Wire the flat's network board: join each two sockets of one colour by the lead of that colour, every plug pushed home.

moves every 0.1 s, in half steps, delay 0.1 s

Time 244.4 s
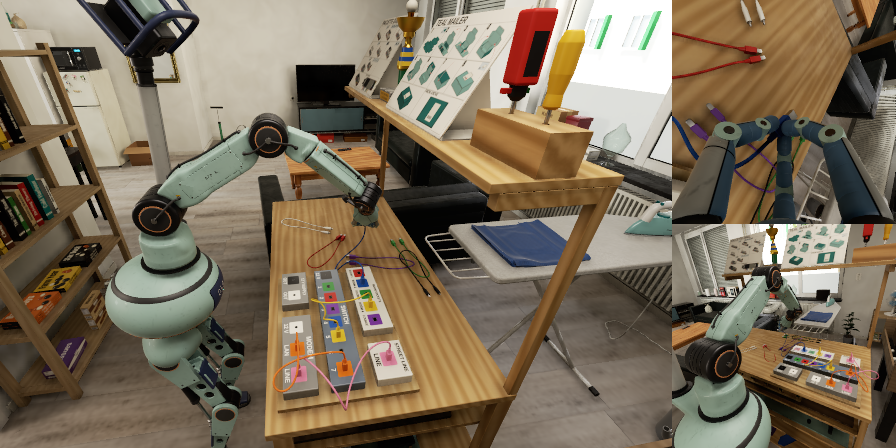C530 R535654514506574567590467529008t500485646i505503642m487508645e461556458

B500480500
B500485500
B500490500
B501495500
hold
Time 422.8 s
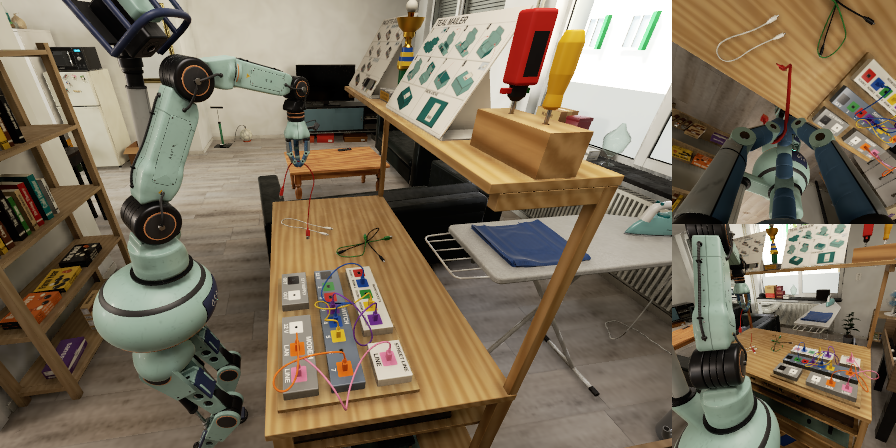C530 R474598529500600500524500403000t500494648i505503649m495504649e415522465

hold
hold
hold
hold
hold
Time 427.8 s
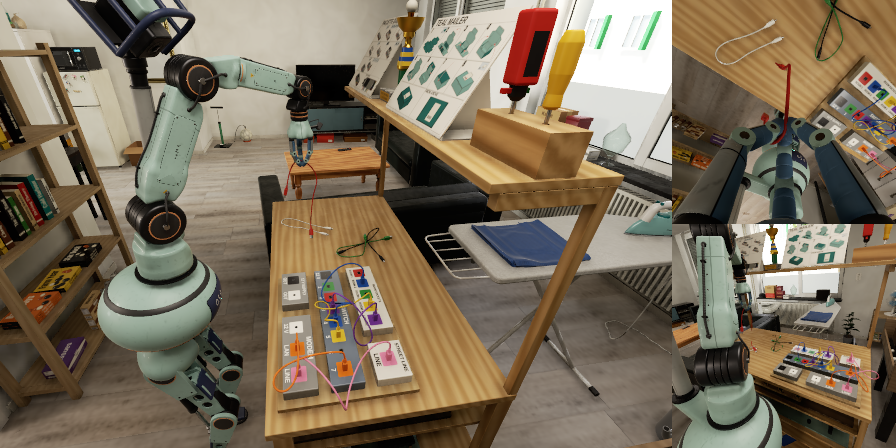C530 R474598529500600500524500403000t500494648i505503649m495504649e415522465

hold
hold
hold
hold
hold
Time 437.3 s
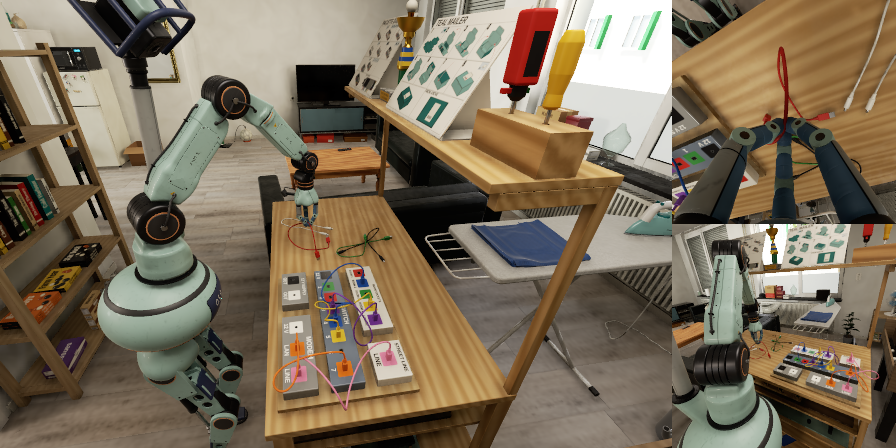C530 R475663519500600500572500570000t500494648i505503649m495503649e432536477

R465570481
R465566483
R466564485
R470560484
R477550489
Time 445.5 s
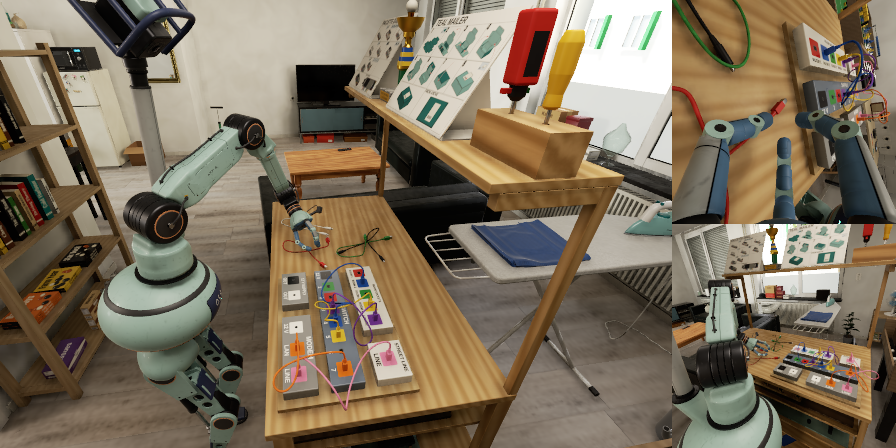C530 R485676509551557436450459424030t500477646i520512647m480512647e431566508

R500500500500500500500
hold
R500500498
R506506488500498500500
R515516476
R521524466500496500500
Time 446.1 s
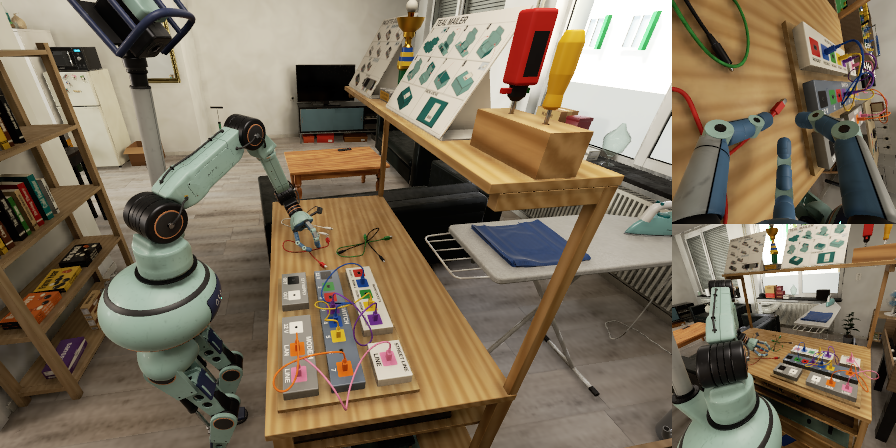C530 R486678506551557436450459423030t500477646i520512647m480512647e433566507

R522526464500494500500
R522530464
R521530468500498500500
R517526476500498500500
R511518485
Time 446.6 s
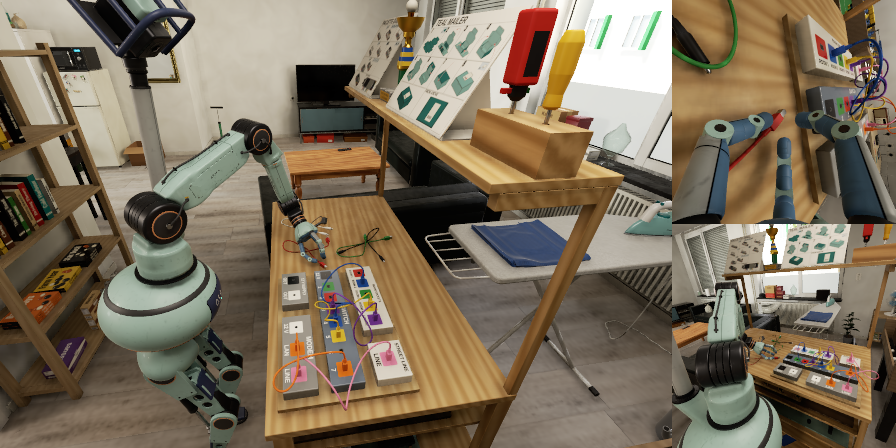C530 R492685498553557438453459422030t500477646i520512647m480512647e439570505

R504510493
R501504498
hold
hold
R500502500
R502506500
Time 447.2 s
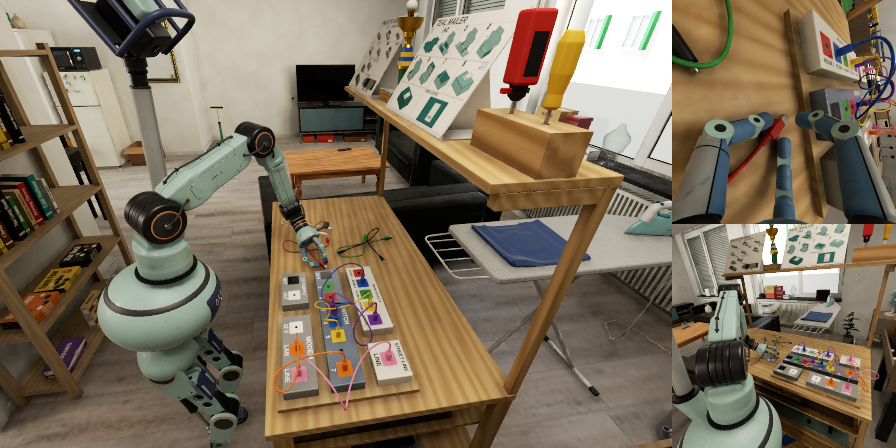C530 R492687497553557438453459422030t500477646i520512647m480512647e440571504

R502508500
R500508500
R500508498
R500500500t500499501
hold
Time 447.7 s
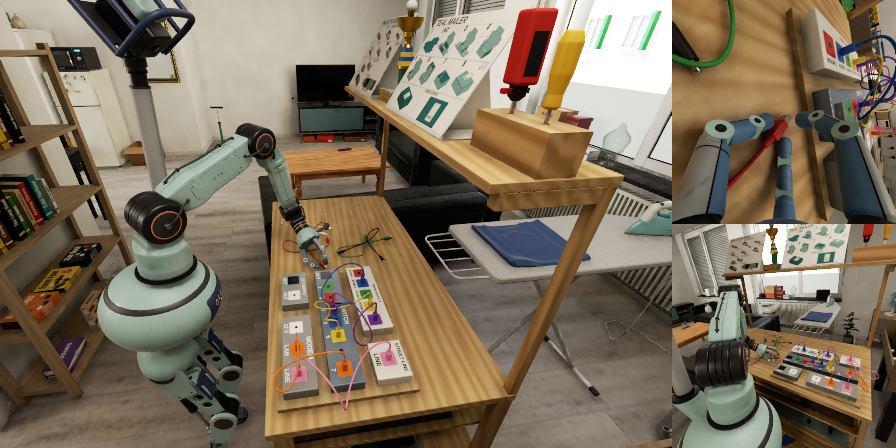C530 R493688497554557438453459422029t500478646i520512647m481512646e440572505

R500500500
Rt500498501
hold
Rt500498501
R500504502t500500501i499499499m501499499
R499508502t500504499i494496498m505497498
R498510500m506496498
Rt500503499i493496498m506496498
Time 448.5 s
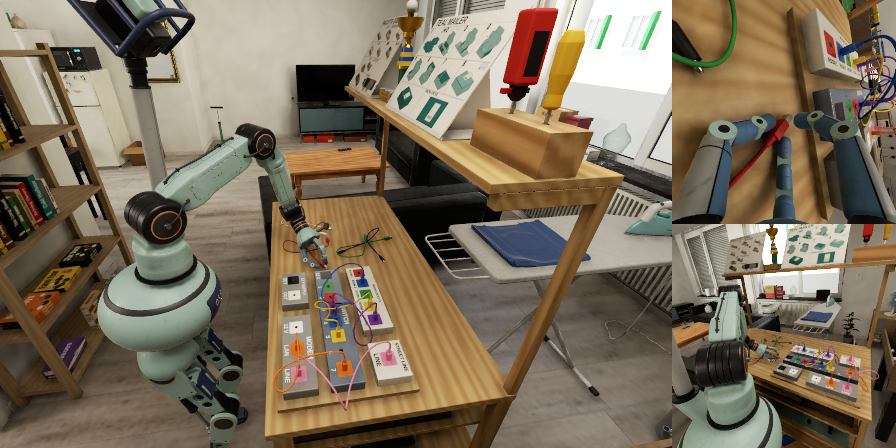C530 R493689497554557438453459422020t500483645i516509645m485509645e440573505

Rt500502499m504497498
Rt500501500m503498499
Rt500501500i498499499
hold
Rm502498499
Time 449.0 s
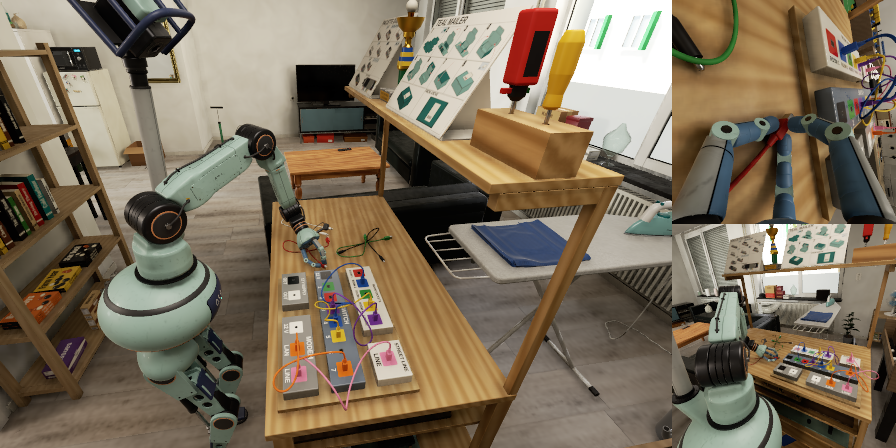C530 R492689497554557438453459422012t500485644i511507644m488508644e440573505

Rt500501500i499499500
hold
R502496500
R502486500m503498499
R500474498t500500501i501501500m501499500
R500470498i502501501m500499501
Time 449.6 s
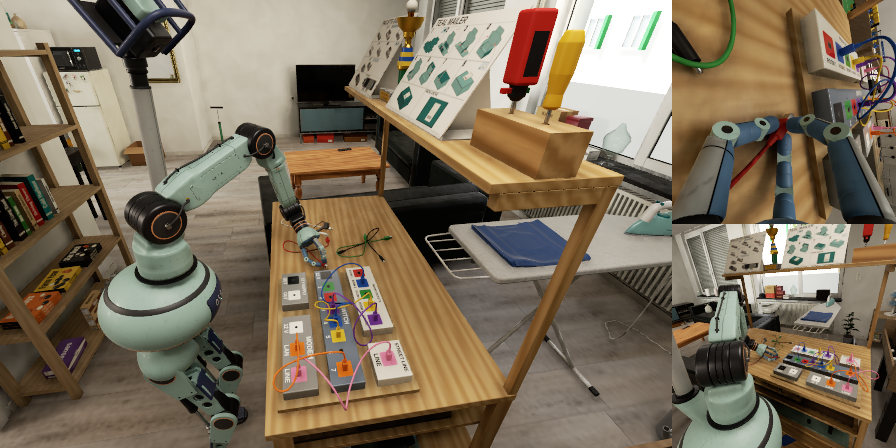C530 R493686497553557438453459422012t500485645i511506644m488507644e439570504

R500480500
R500490502t500502499i500500501
Rm502498499
hold
Rt500501500
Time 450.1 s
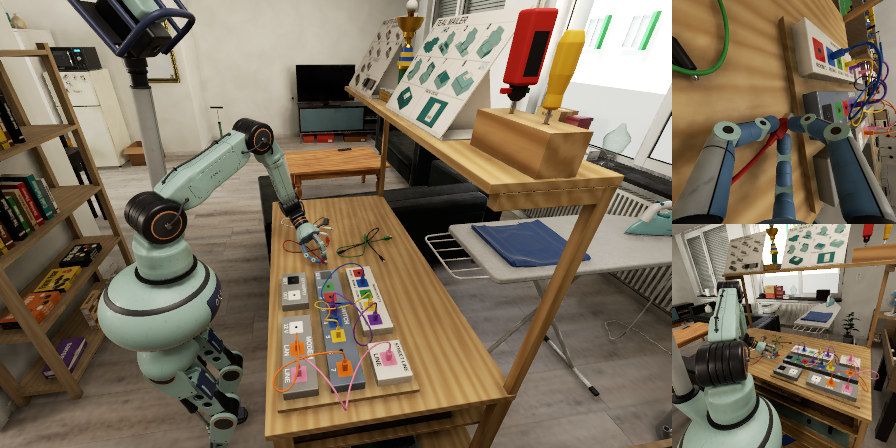C530 R493683497553557438453459422012t500485645i512506645m488507645e439568503

hold
R500496500t500503499i497499499m504497498
R498480500501500498500t500506498i495497498m506496497
R497460503503500497500m506496497
R495444503507500494500t500506498i496498498m506495497
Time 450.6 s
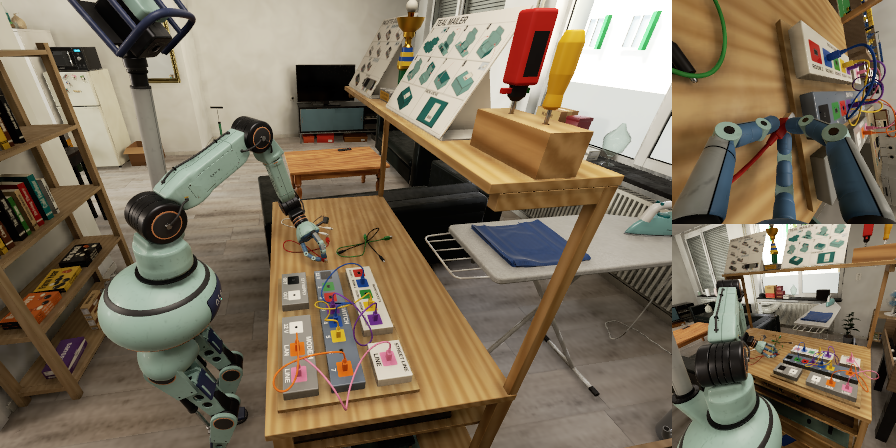C530 R492679497554557439453461421008t500486645i508505644m489508645e437564502

R493432506512506489500m506494497
R491426506522522480500t500507497i496498498m508493496
R492428508529536475500t500508496i495497497m510491494
R494434510532542472500t500509495i494497496m511490492
R496440509534544470500i495497497
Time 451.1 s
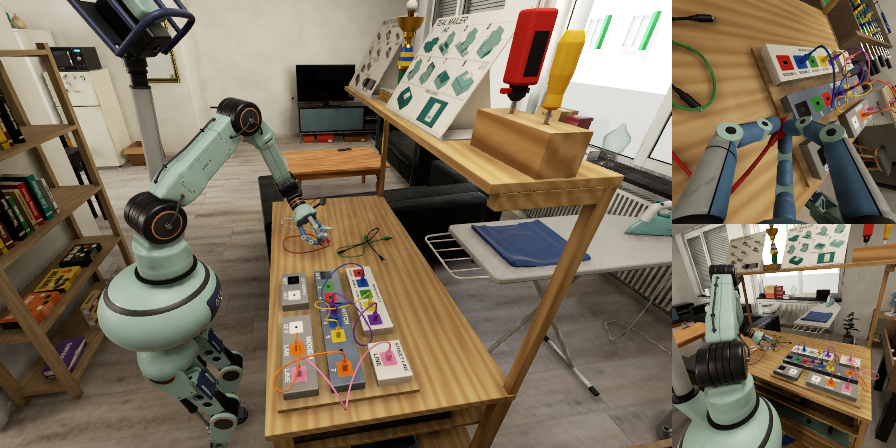C530 R490658500551561440427493432005t500487645i506503642m490507645e431549495

R496446509532546470500t500509495
R496450509532546472500i496498499
R496452509532546472500
R496454509531546472500
R494456510531548474500i497498498m510489492
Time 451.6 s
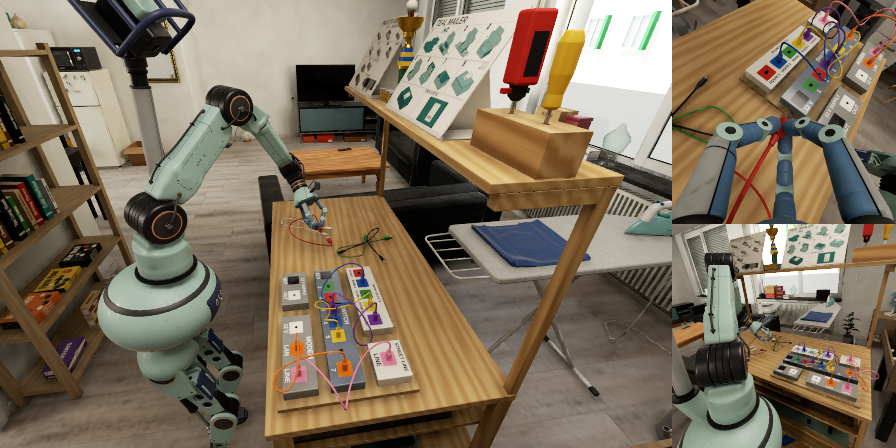C530 R489646502543567439410527467005t500487645i505503643m490507645e428541489

R494456510531548474500
R496458509529550477500
R496458511529550477500
R496460511529550477500
R496460509528550479500
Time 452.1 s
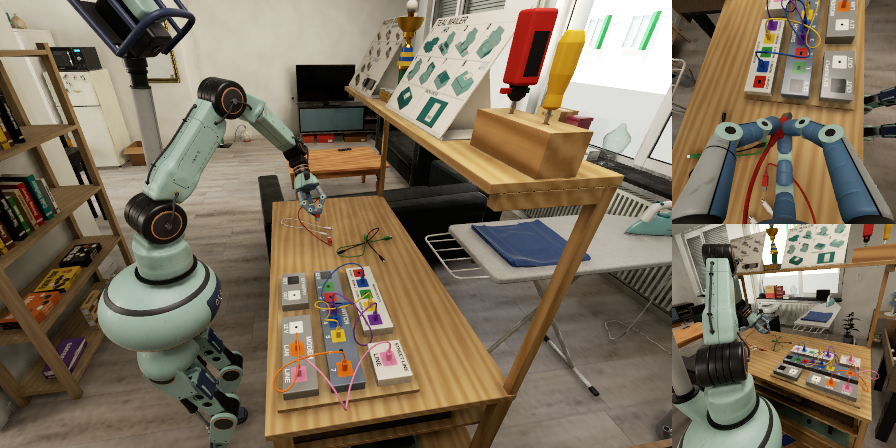C530 R487635505531576443416550521005t500487645i505503643m490507645e425536483

R496460511528552479500t500510495i498499499m510488492
R496460511526552480500
R494460512527554482500
R494462512527554483500
R497460513525554484500
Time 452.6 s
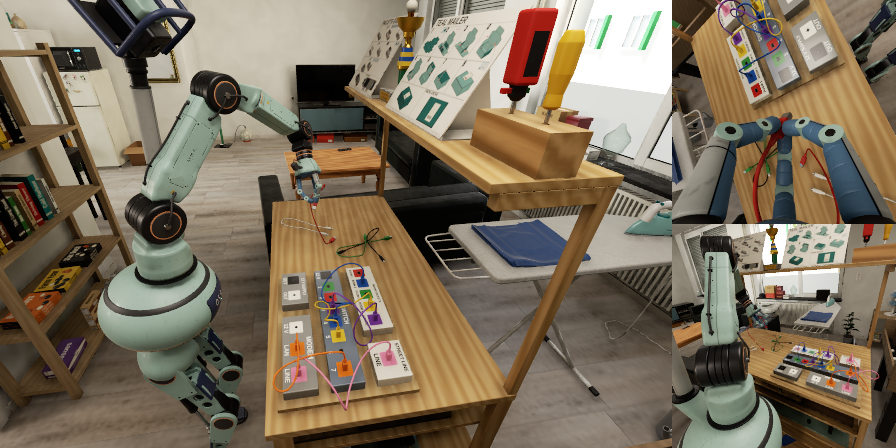C530 R486624508519585452449551569005t500487645i505503643m490507645e424531478

R497458513524554486500
R495458515524556486500i499500500m510487492
R495458515524558488500
R495458515524556490500
R493456516522556491500
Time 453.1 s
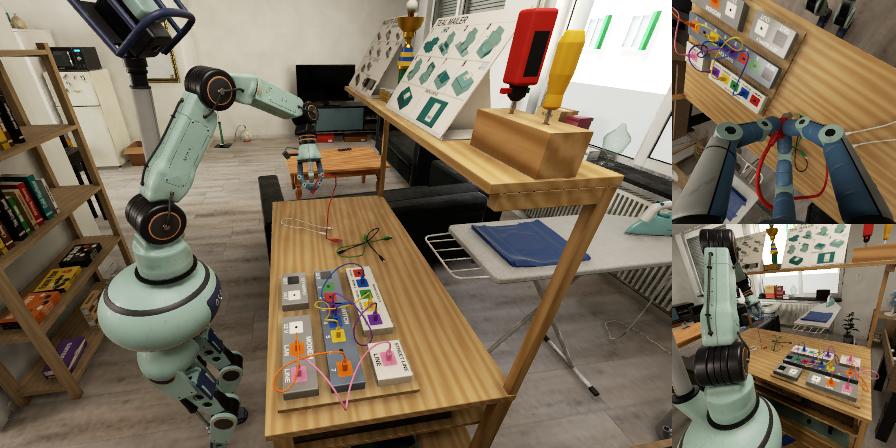C530 R484613513508593465499535594005t500487645i506503643m489507645e422528473

R494454518523558493500
R494454518521558495500
R494450520522560497500
R493448522522560499500t500511494i500501500m510486491
R491444523522558499500
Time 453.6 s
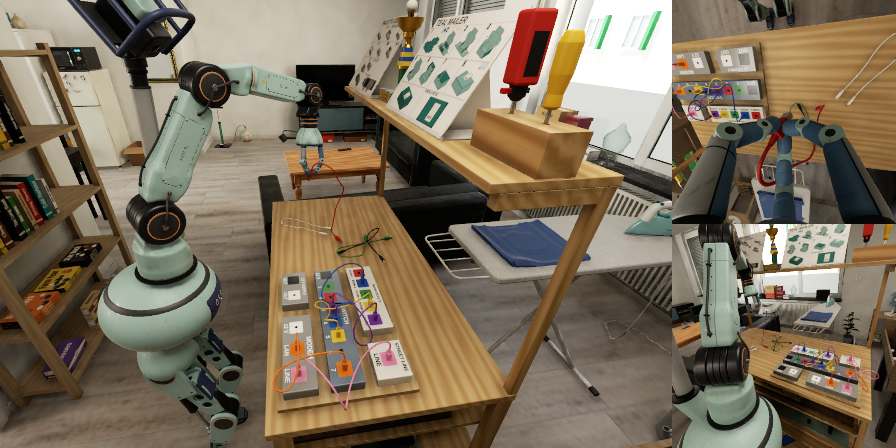C530 R482598519497599486556513582006t500487645i506504643m489507645e421526468

R491440525521556501500
R491438525519550504500
R493438524519544502500
R494442520516528498500
R494450518514514497500t500512494i498499500m512485490
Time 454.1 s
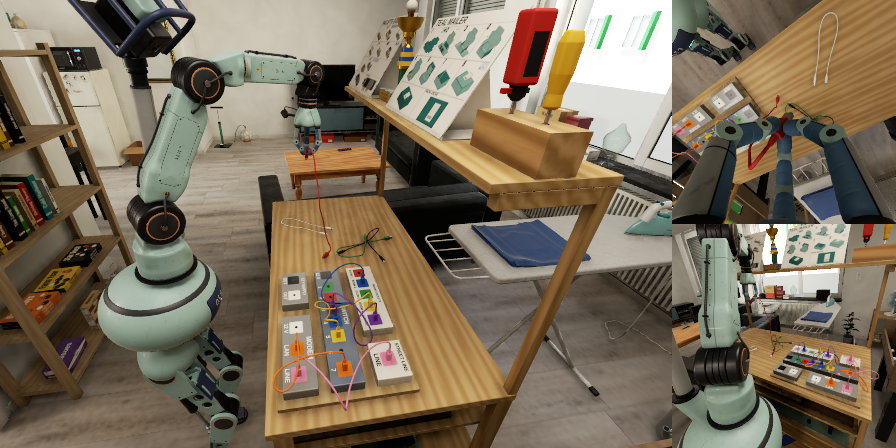C530 R480583525494600504582503557006t500487645i506504643m489507645e418523464

R495458515509504496500t500514493i496498499m514484488
R496468511507500494500t500511494i500500501m511486490
R498476509505498495500m511486491
R497482505503498497500
R499490502
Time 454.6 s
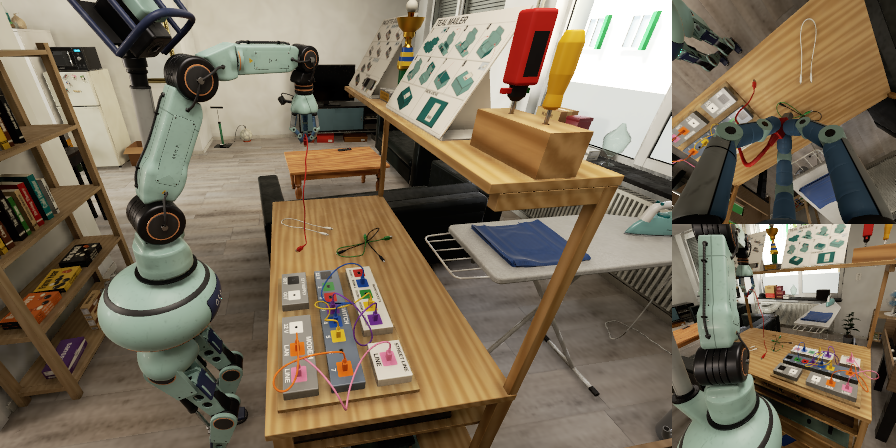C530 R479575528498599510583496556006t500487645i506504644m489507645e416522463

R500494502501500498500
R500498502
hold
hold
hold
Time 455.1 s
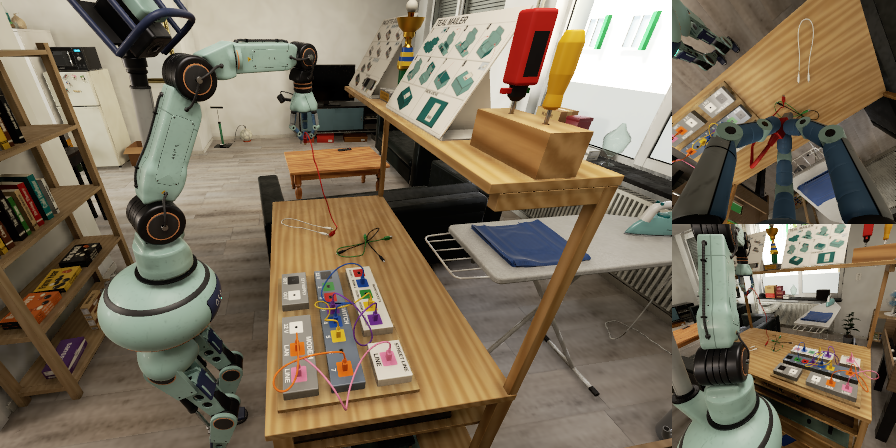C530 R479574529499599511583494556006t500487645i506504644m489507645e415521462

hold
hold
hold
hold
hold
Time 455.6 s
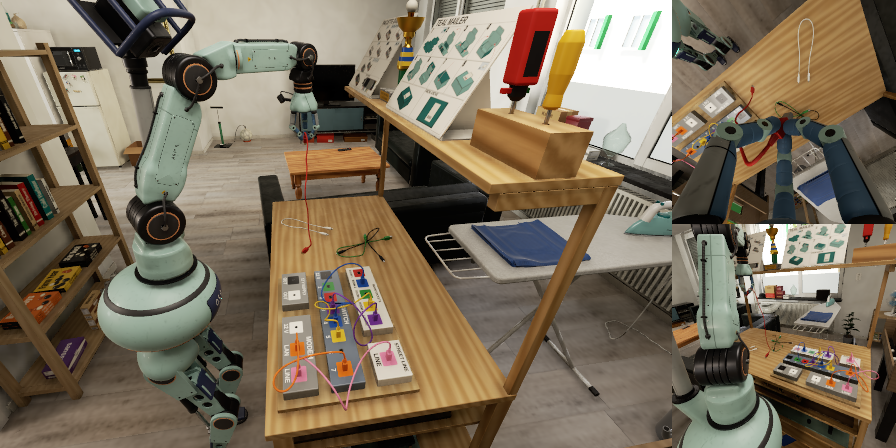C530 R479574529499599511583494556006t500487645i506504644m489507645e415521462

hold
hold
hold
hold
hold
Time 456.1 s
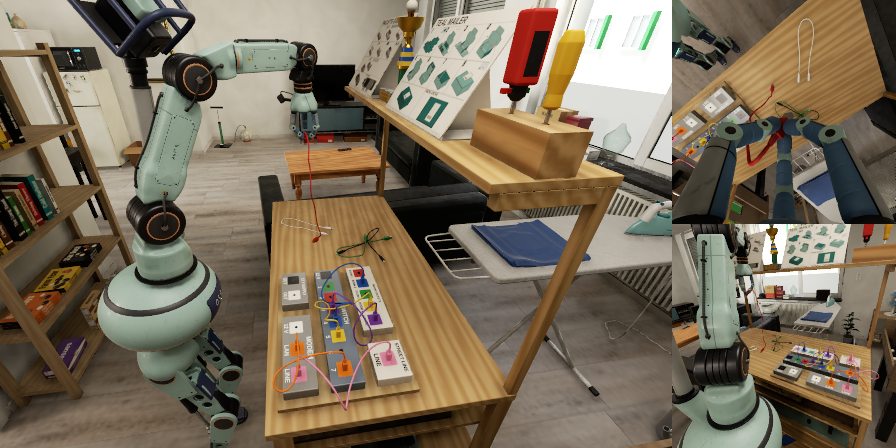C530 R479574529499599511583494556006t500487645i506504644m489507645e415521462

hold
Rt499512494i501499500
hold
hold
hold
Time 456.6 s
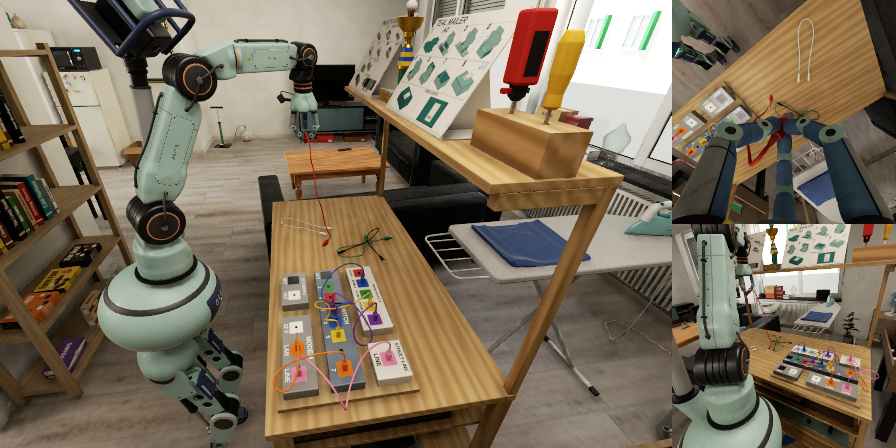C530 R479574529499599511583494556006t500487645i507504644m489507645e415521462

hold
hold
hold
hold
hold
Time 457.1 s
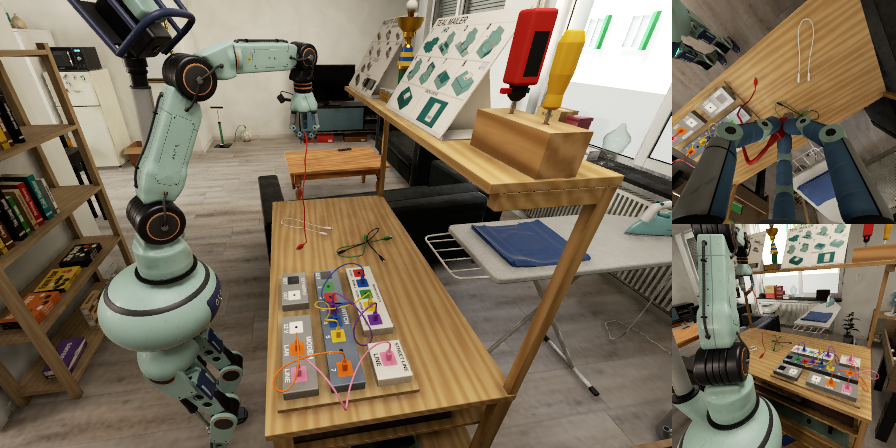C530 R479574529499599511583494556006t500487645i507504644m489507645e415521462

hold
hold
hold
hold
hold
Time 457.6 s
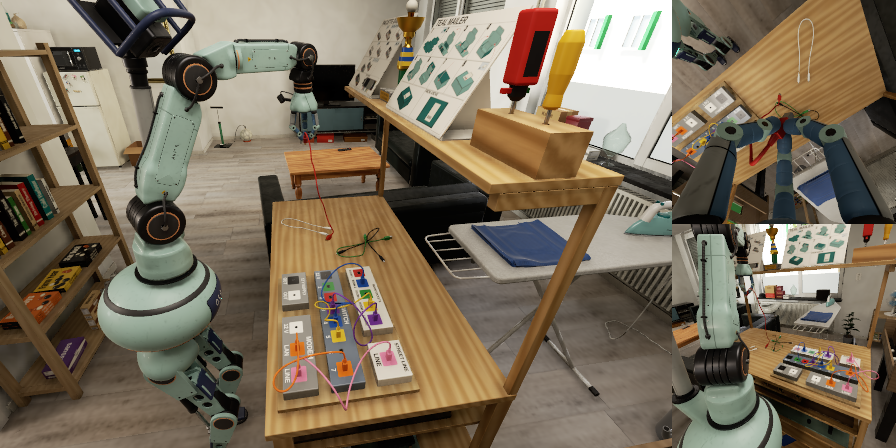C530 R479574529499599511583494556006t500487645i507504644m489507645e415521462

hold
hold
hold
R495500515
R489502533498500500500
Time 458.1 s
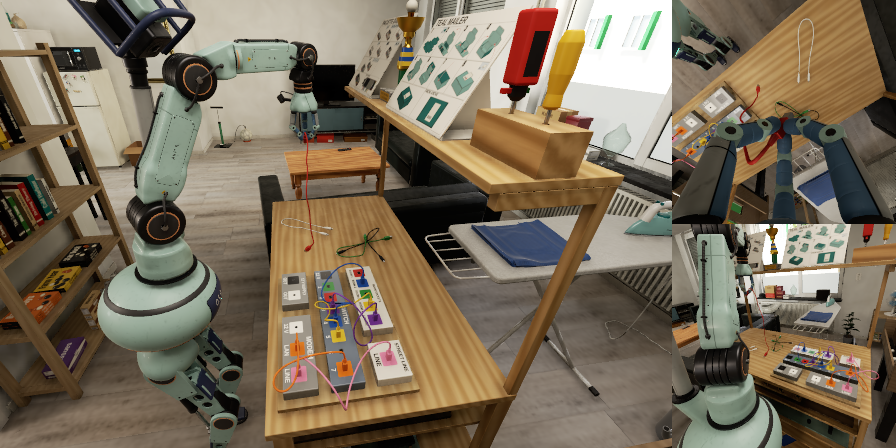C530 R478574530499599511583494556006t500487645i507504644m489507645e416522463

R485506549
R483514559
R482528564
R483544561500498500500
R494560545
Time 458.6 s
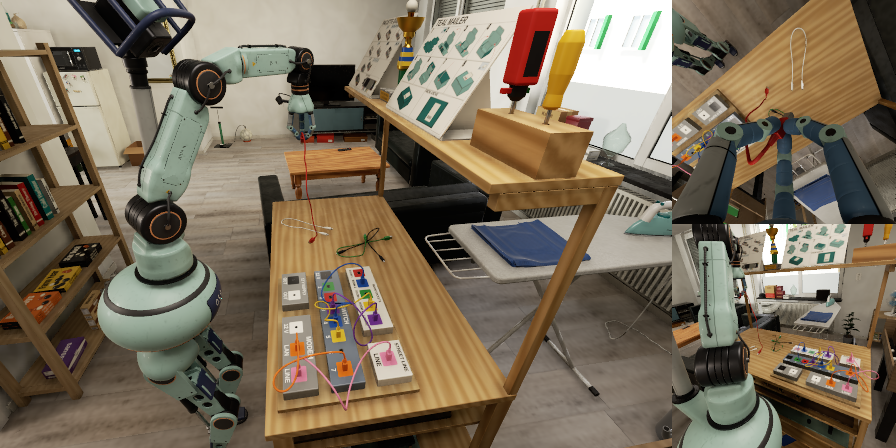C530 R474580545499600510582495556006t500487645i507504644m489507645e418526473

R507572523500500500500
R522576499498500500500t499512494i499500500
R534570480t499513493i497499499m513485489
R541564466498500500500t499515492i495498498m514484488
R541560458496500499500t499513493i498499499m513485489
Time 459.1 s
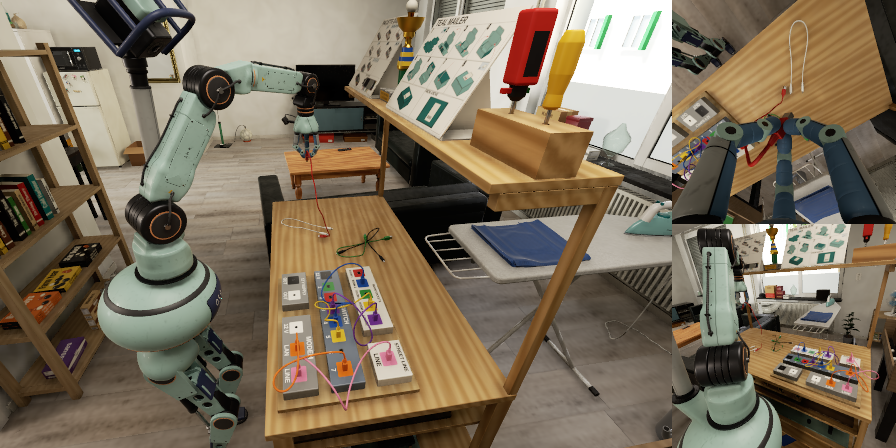C530 R481601543499600507582497557006t500487645i506504644m489507645e422529474

R540556452496500499500t499512494i500500499m511486491
R539550448496500499500t499512493m512486490
R538546442494500499500t499512494m511486491
R535544437493498497500t499512494
R532540433493498497500t499512494
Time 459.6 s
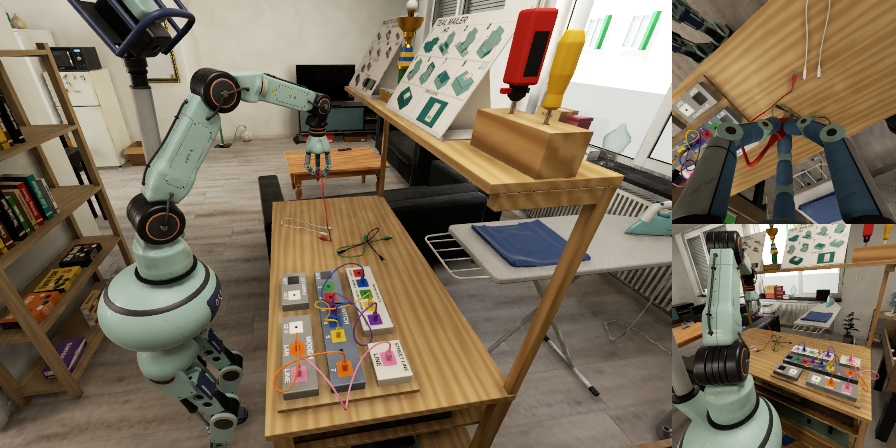C530 R491613529499600503582499557006t500487645i507504643m490507645e427530471

R531538431492500500500t499512493i499499500m512485490
R529536432492500500500t499512493
R525536431491498498500t499512494m511486491
R520534428491498498500t499512494
R515534425492498500500t499512494
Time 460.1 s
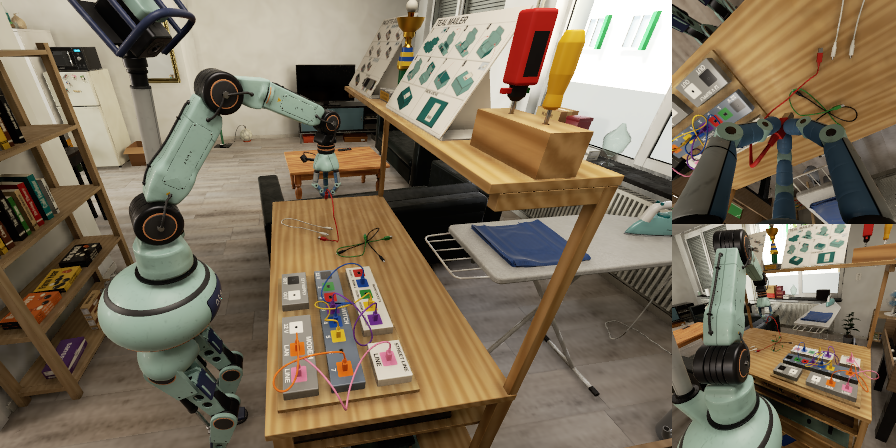C530 R498623510500600496581502558006t500487645i507504644m490507645e430530466

R513532425492498500500t499512493m512486490
R511532424491498498500t499512494m511486491
R509530422491498498500t499512494
R507530422489498498500t499512494
R505530423489498498500t499513493i498499499m513485489
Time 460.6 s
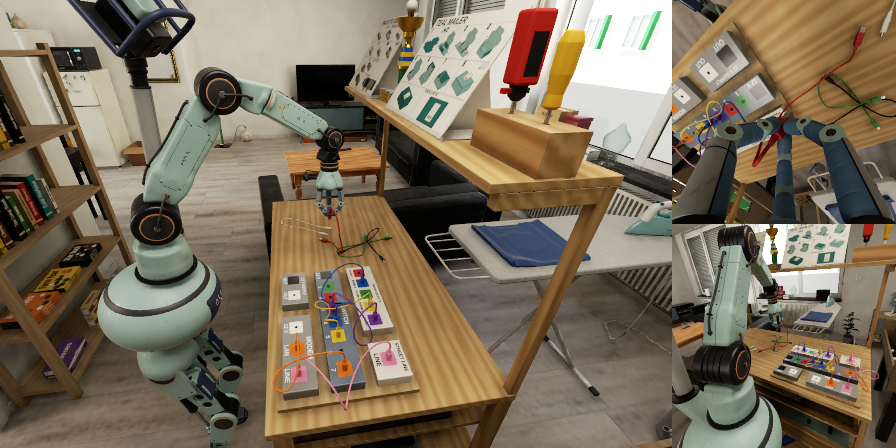C530 R501633486501599487580507560006t500487645i507504644m490507645e432529460

R504530421489498498500t499513493i499499500m512486490
R502528421491498498500t499512494m511486491
R502528421491498498500t499513493i498499499m513485489
R502526421489498498500t499515492i496498498m515484488
R500526422487498499500t499516491i494496496m516483486
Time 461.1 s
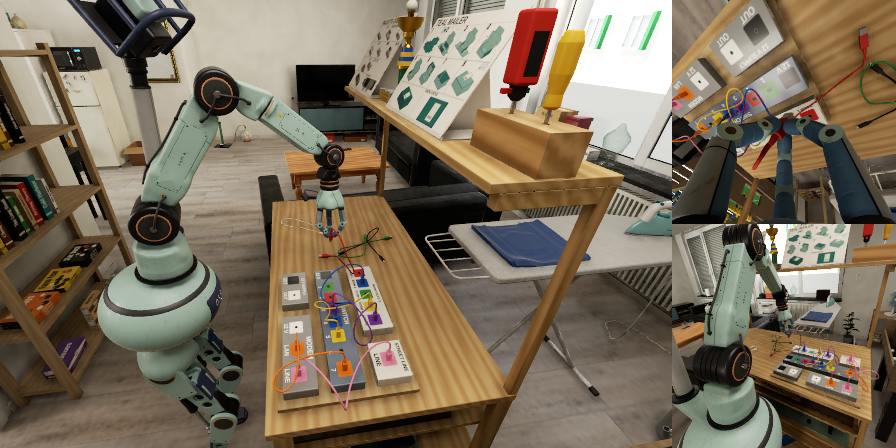C530 R502640467503598480579510560006t500487645i507504644m490507645e433528454

R500526422489498498500t499516491
R500528422489496498500t499516491
R499536426489496498500t499511494i501501500m510487491
R499544434489498498500t499512493i499500500m512485490
R499554451489500498500t499515492i497498499m514484488
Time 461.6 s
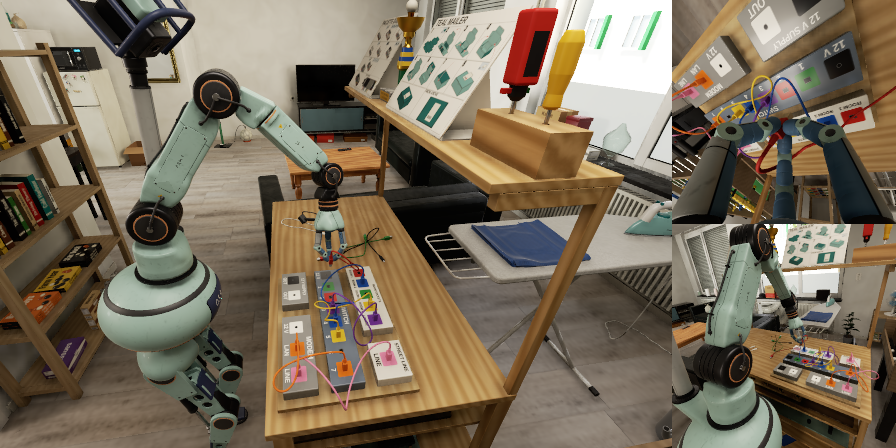C530 R502649446504596471578515561006t500487645i507504644m490507645e437530449

R501562469t499516491i494497497m516483486
R501560485496500499500t499516491
R501548494t499516491
R500534498t499513493i499499499m513484489
R500524500t499511494i501500500m510487492
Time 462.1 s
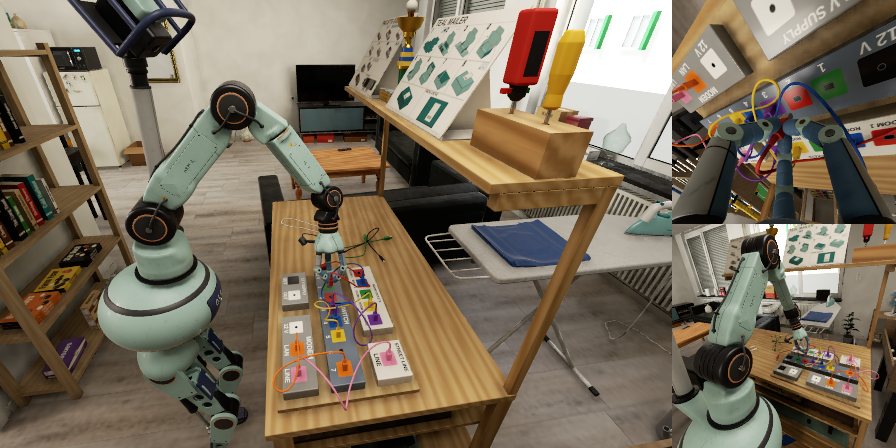C530 R502663441505594468578517561005t500487645i506504644m490507645e445536450

R500514500t499512494m511486491
R500506502t499512494
Rt499512494
R500500500
hold
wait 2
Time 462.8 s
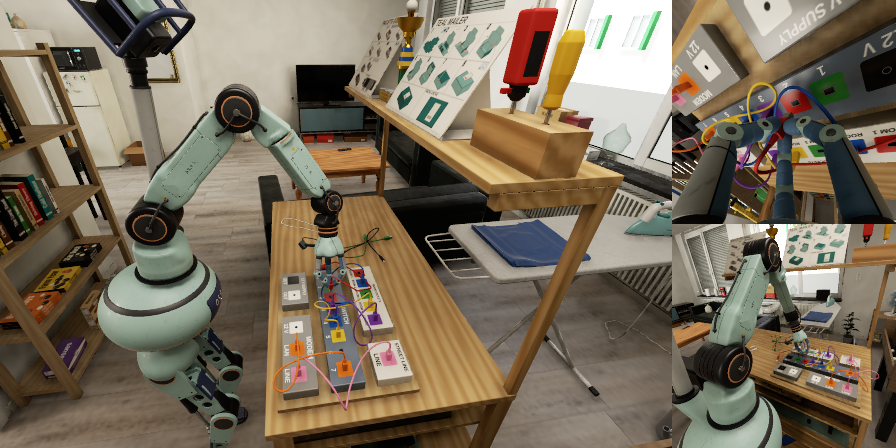C530 R502665441505594468578517561006t500487645i507504644m490507645e446537450

R500504500
R500510500502500500500
R500512500504500499500
R500512500
R500512502502500500500
R499512502502500500500
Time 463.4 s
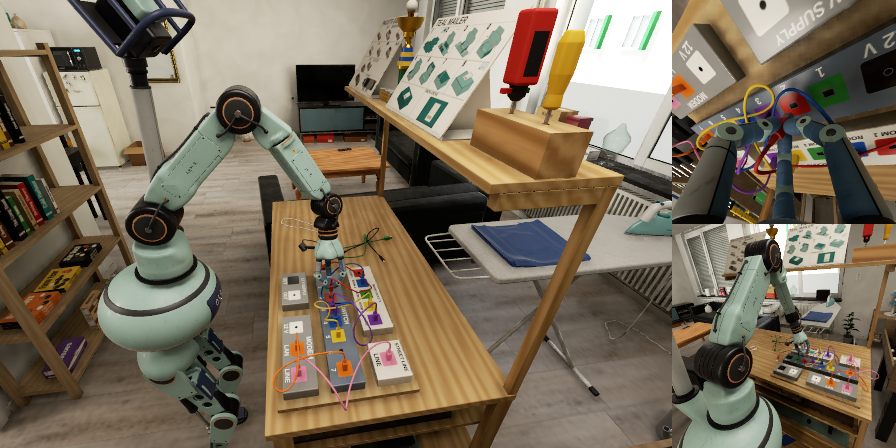C530 R502668441505595469578515561006t500487645i507504644m490507645e447538450

R498510500
R500510500
R500512500
R500512500
R500510500
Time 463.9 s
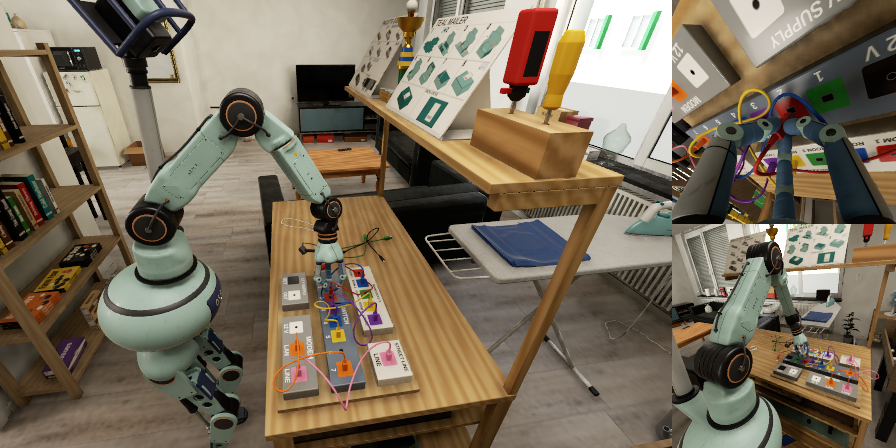C530 R502671442506595470578515561006t500487645i507504644m490507645e449540450

R500508500t500509496i492495495m512492494
R500508500
R500508500
R500506500
R500500500t500512494i491495494m514490490
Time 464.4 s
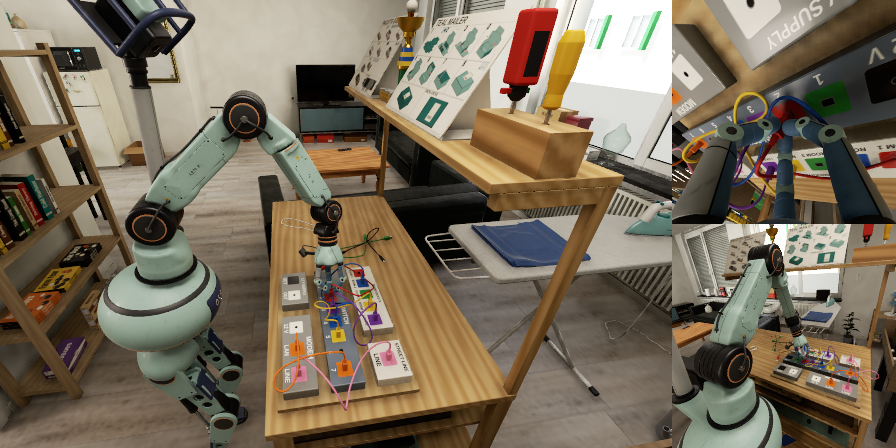C530 R502673442506595470578515561005t500487645i506503643m490508646e450541450

Rt500513494i489494493m516489489
hold
hold
Rt500513493m516488489
hold
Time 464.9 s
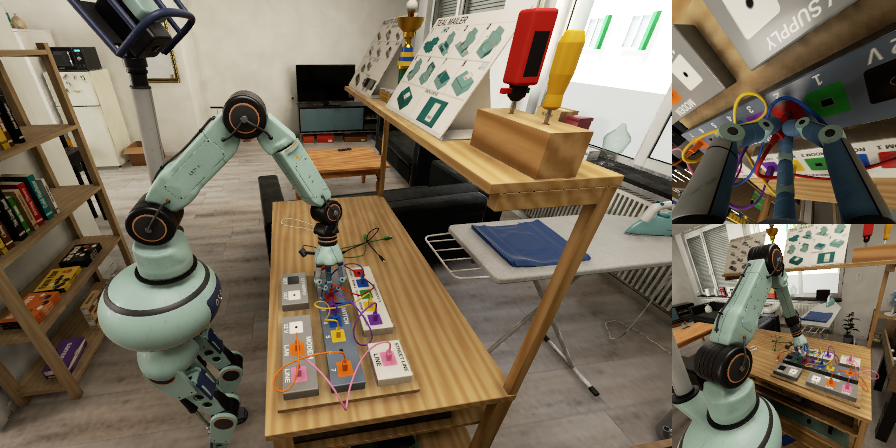C530 R502673442506595470578514561005t500488646i505504643m490508646e450541450

Rt500512494m516488490
R501500498t500510495i493495496m512490492
R501500496
Rm513490492
Rt500512494i491494494m515489490
Rt500513493i489493493m517488489
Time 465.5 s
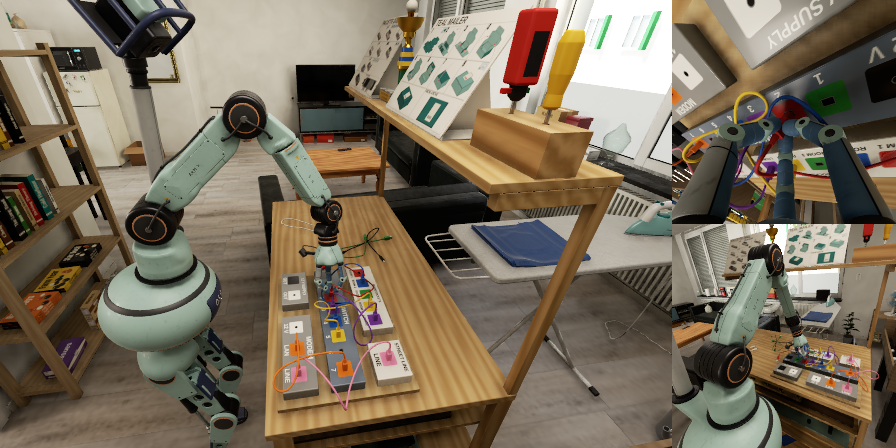C530 R502673442506595470578514561005t500488646i505504643m490508646e450541450

Rt500515492i487492491m519487487
hold
R500504498t500521488i480488485m525483480
R500506498t500522486i479487483m527482478
R500508500500500500500
R500508502t500522486i479487482
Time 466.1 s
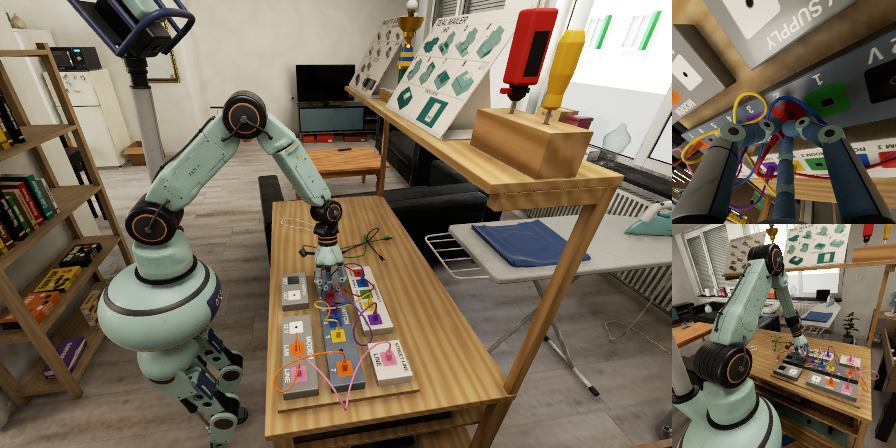C530 R502673442506595471578514561004t500489645i505504643m491508646e450541450

R499506504
R499506504500500500500
R499506504
R499508504
hold
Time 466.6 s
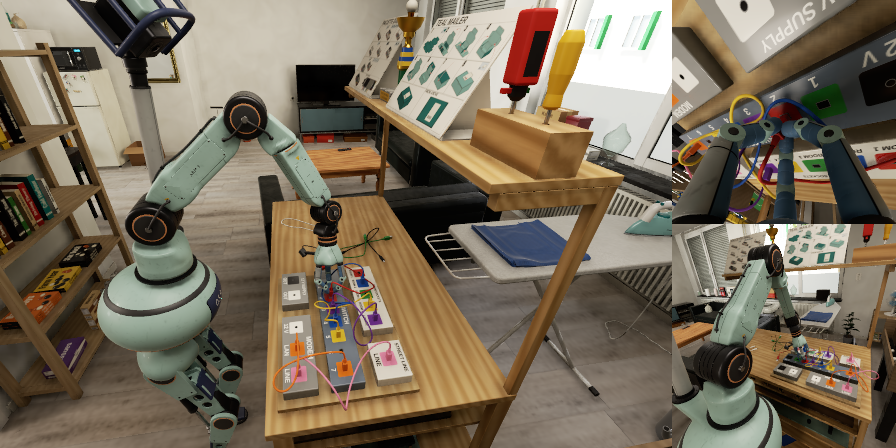C530 R502674443506595471578514561003t500489645i504503642m491509646e450541451

R500506500
hold
hold
R500508500t500523485i479487481m529480475
R500510500t500524484i477486479m530479473
R500512500
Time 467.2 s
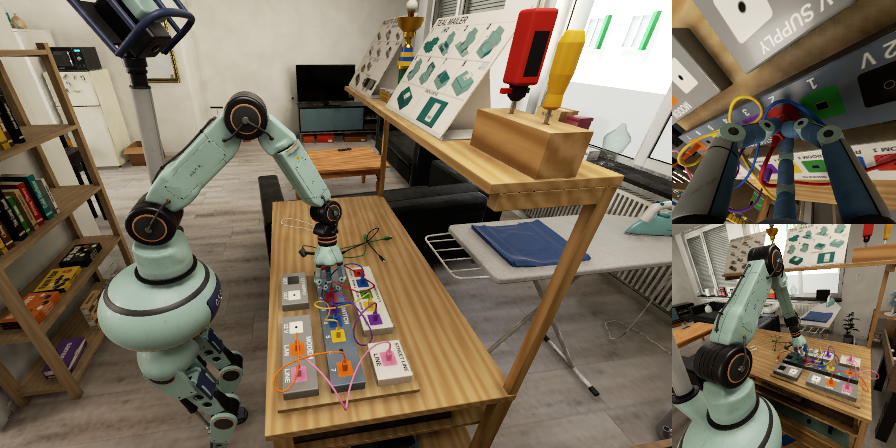C530 R502675443506595471578514561002t500489645i503503642m491509646e451542451

R500510500
R501512498
R501512498
R501514498
hold
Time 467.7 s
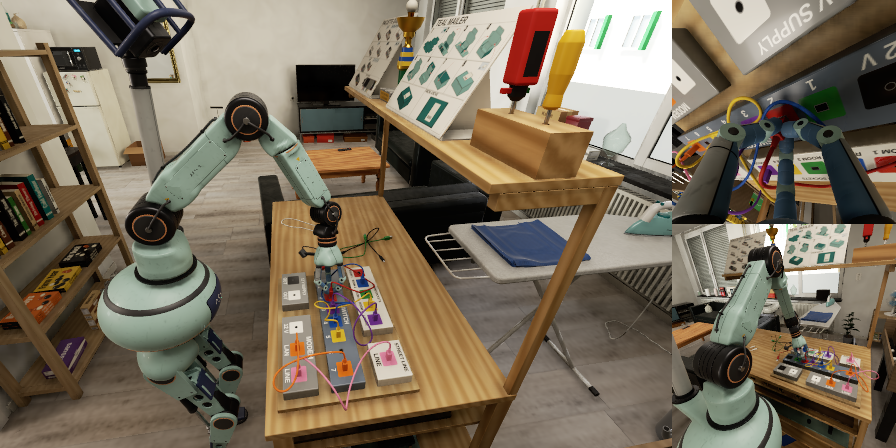C530 R502675443506595471578514561002t500489645i503503642m491509646e451542451

R501514498
hold
R501516498
hold
hold
